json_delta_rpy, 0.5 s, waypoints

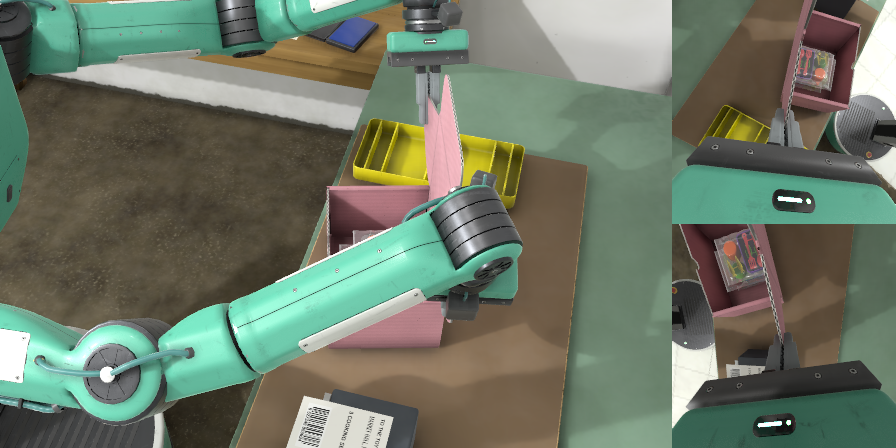R 790 -62 210, -4 30 -95, 99 12 0, 2. L 721 284 205, 15 -54 -83, -96 -27 0, 2. Base. Camera 765 -696 1022, -12 67 -74, 98 19 1

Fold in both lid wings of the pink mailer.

{"right": {"position": {"x": -33.1, "y": 2.5, "z": 1.0}, "rotation": {"roll": 0.5, "pitch": 0.0, "yaw": -20.7}, "grip": 0.00}, "left": {"position": {"x": -24.5, "y": -12.6, "z": 0.2}, "rotation": {"roll": 0.5, "pitch": 0.3, "yaw": 21.1}, "grip": 0.00}}
